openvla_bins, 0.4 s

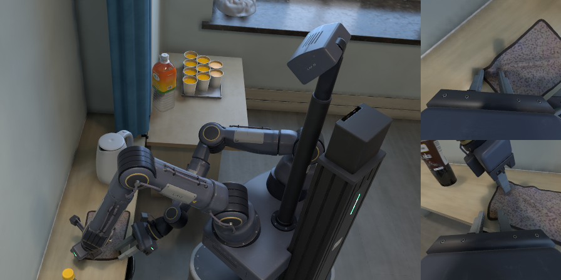R -304 382 1590, -84 54 3, -40 -64 66, 30. L -423 380 1579, -37 45 81, 70 -44 56, 32. Camera 1403, 9 -74 -67

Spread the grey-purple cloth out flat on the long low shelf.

146 91 114 128 131 130 78 151 105 93 128 128 128 75
